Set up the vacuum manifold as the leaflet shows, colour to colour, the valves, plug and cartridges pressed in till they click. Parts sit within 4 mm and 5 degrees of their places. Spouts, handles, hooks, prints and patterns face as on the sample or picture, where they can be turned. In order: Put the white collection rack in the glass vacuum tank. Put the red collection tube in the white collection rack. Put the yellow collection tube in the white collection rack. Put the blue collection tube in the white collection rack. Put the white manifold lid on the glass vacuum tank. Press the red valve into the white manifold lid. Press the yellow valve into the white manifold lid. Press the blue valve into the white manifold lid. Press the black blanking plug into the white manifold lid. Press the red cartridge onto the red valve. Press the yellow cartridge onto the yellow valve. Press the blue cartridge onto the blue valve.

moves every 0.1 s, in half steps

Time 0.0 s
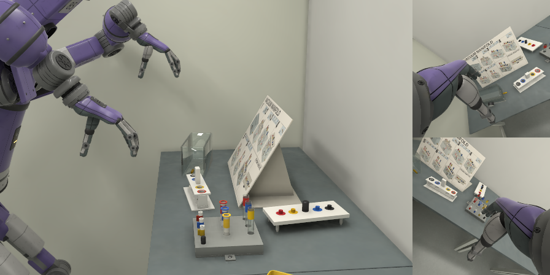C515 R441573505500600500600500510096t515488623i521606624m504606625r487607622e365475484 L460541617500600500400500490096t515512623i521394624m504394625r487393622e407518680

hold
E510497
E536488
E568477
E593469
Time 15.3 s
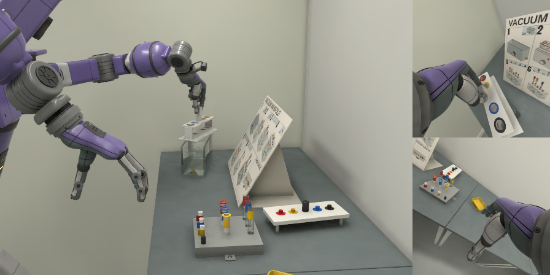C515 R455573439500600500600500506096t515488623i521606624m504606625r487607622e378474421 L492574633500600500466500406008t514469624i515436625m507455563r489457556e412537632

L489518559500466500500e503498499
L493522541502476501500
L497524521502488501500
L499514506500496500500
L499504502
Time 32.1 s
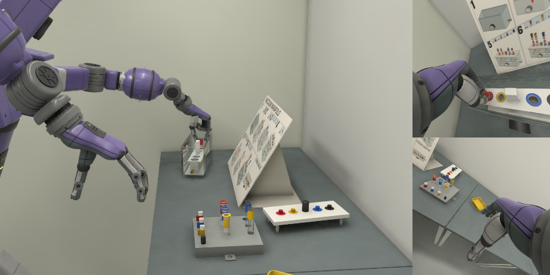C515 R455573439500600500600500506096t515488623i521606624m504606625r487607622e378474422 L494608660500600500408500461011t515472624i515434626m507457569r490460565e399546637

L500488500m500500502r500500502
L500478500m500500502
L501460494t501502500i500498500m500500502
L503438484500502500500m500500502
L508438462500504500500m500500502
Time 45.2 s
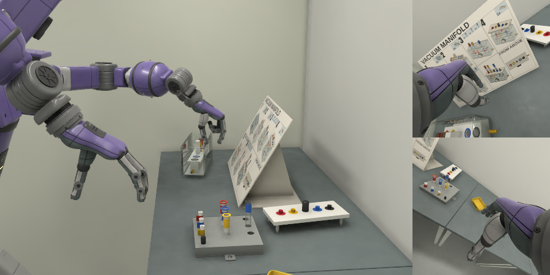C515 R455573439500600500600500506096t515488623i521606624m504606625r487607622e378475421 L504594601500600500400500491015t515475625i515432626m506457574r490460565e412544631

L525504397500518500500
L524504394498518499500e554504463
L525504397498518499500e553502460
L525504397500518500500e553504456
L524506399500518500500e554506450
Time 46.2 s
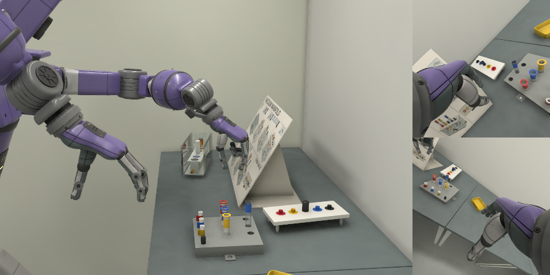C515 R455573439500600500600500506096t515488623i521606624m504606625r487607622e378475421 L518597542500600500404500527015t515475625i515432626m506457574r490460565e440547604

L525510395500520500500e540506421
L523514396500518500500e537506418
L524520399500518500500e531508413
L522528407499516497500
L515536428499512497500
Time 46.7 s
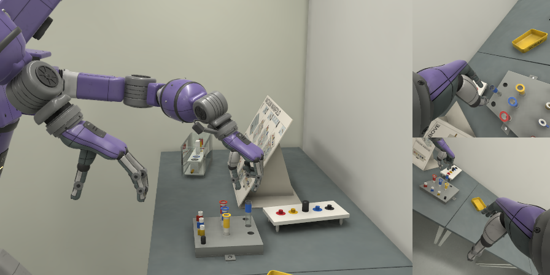C515 R455573439500600500600500506096t515488623i521606624m504606625r487607622e378474421 L524603515500600500410500543015t515475625i515432626m506457574r490460565e450550581

L509542456500508500500
L505538480
L502528496
L502514501
hold
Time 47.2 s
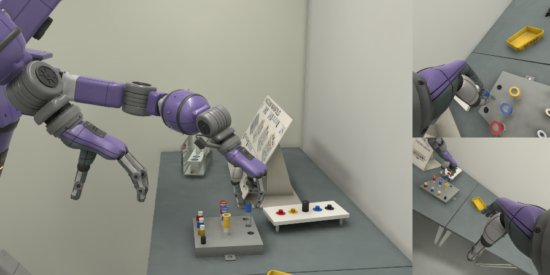C515 R455573439500600500600500506096t515488623i521606624m504606625r487607622e378475421 L526610511500600500411500545015t515475625i515432626m506457574r490460565e450554574

hold
hold
Lt500493500i500506500
Li501511500
Lt500493500i501509500
Lt500494500i501507500
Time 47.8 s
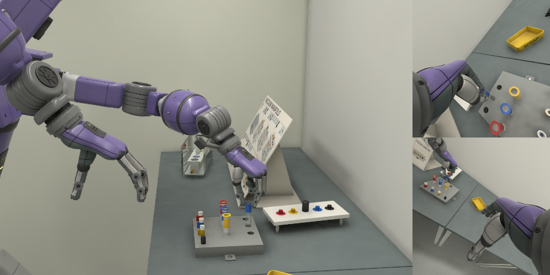C515 R455573439500600500600500506096t515488623i521606624m504606625r487607622e378475421 L526610511500600500411500545005t515468625i516441626m506457574r490460565e450554574

Lt500498499i500502499
Lt500494498i500507498m500500499
Lt501490496i502511496m500500497r500500497
Lt501489497
L500494500t501489497i502511497m500500497r500500497
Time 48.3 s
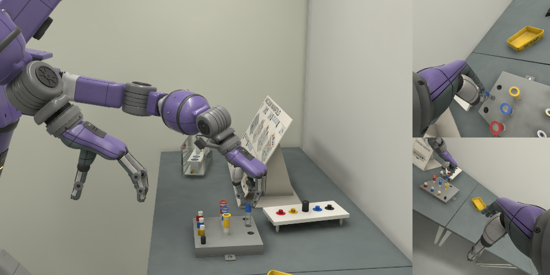C515 R455573439500600500600500506096t515488623i521606624m504606625r487607622e378475421 L526610511500600500411500545003t515467624i517442626m506456572r490460563e450554574

L500482500m500500497r500500497
L498464504m500500497
L498450510m500500497r500500497
L492442527500494500500
L483442556500484500500t502489497i501510496m500500497r500499497e492464560
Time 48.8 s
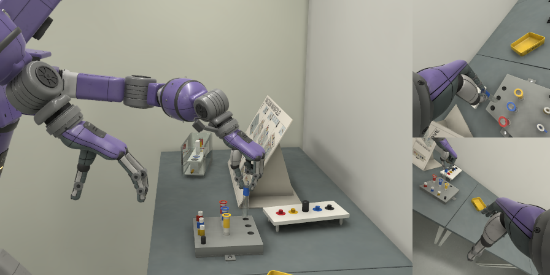C515 R455573439500600500600500506096t515488623i521606624m504606625r487607622e378475421 L524598515500600500409500542003t515467624i516442626m506456568r490459559e450550578

L477450580500480500500
L474462591500478500500m500500497r500499498
L472470595500474500500
L472474595499474502500m500499497r500499499
L473478600499476502500e463484571
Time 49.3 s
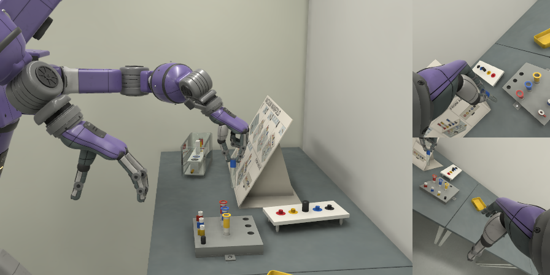C515 R455573439500600500600500506096t515488623i521606624m504606625r487607622e378475421 L517589541501600500402501520004t515467624i516442626m506455564r490458556e443544600

L473482600500476500500e458484569
L471484599502474501500e456488563
L471484599501474503500e453490560
L473484600499474502500e454490554
L473482600500474500500
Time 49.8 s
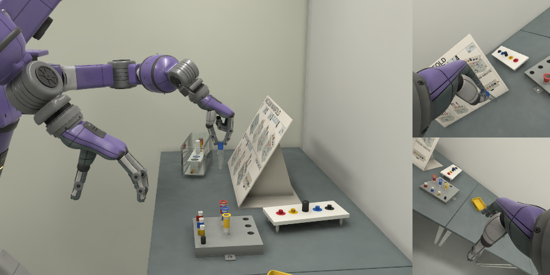C515 R455573439500600500600500506096t515488623i521606624m504606625r487607622e378475421 L509584568501600500400501496004t515467624i516442626m506455563r490458556e430541617

L472482601502474501500
L472484601502474501500
L472484597499476502500
L471484599499476502500e446488537
L473484600500474500500
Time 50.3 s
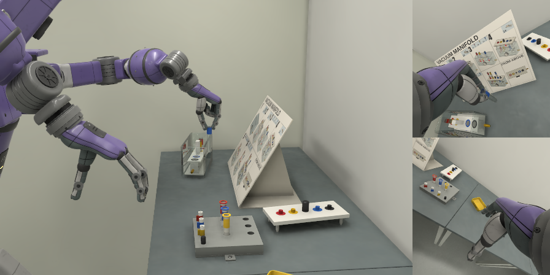C515 R455573439500600500600500506096t515488623i521606624m504606625r487607622e378475421 L501579595500600500404500472004t515467624i516442626m506455563r490458556e416539630

L473484598502474501500
L473482600502474501500
L472482597500476500500
L471486599500474500500
L472492595500474500500
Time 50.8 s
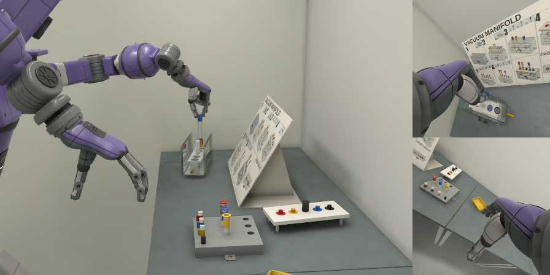C515 R455573439500600500600500506096t515488623i521606624m504606625r487607622e378475421 L494575620500600500413500451004t515467624i516442626m506455563r490458556e402538636

L478510582502480501500
L484536561502486501500
L490564537500490500500
L496578514e492508503
L499572502
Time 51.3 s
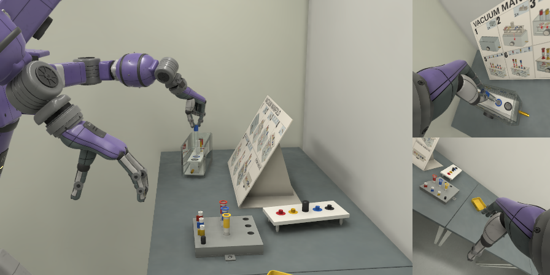C515 R455573439500600500600500506096t515488623i521606624m504606625r487607622e378475421 L490589634500600500419500441004t515467624i516442626m506455563r490458556e396540638

L500550500
L500530500
hold
hold
hold
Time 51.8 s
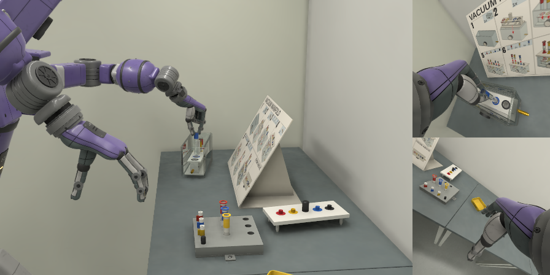C515 R455573439500600500600500506096t515488623i521606624m504606625r487607622e378475421 L490595634500600500419500441004t515467624i516442626m506455563r490458556e396541638

L499506502
L499514502
L497520501
L498524499
L500532500
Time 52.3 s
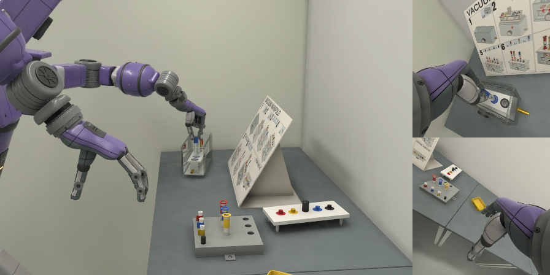C515 R455573439500600500600500506096t515488623i521606624m504606625r487607622e378475421 L490599634500600500419500441004t515467624i516442626m506455563r490458556e396542638

L502538501
L499536502
L499528502
L500522500
L500516500
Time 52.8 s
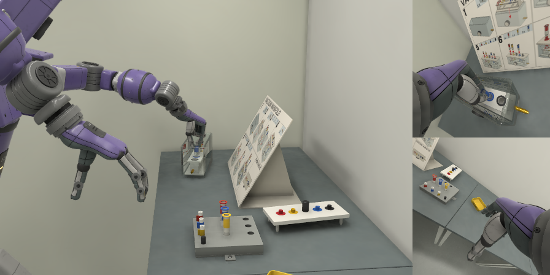C515 R455573439500600500600500506096t515488623i521606624m504606625r487607622e378475421 L490607634500600500419500441004t515467624i516442626m506455563r490458556e397545638

L500508500
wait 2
Lt502494499i501505499
Lt501500500i500501500
Lt500501500i500499500
Lt500502500i500499500
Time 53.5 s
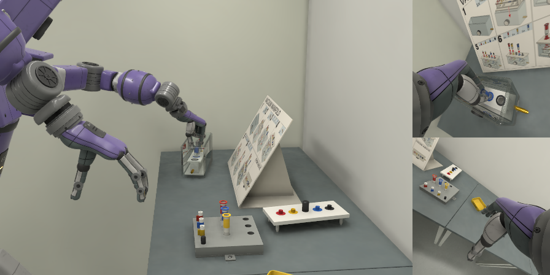C515 R455573439500600500600500506096t515488623i521606624m504606625r487607622e378475421 L490608634500600500419500441006t515469625i516441626m506455563r490458556e397545638

Lt500502500i500498500
Lt500502500i499497500
Lt500504500i499493500m500502503r500501504
Lt500502500m500503505r500502506
Lm500501507r500502506
Lr500501505
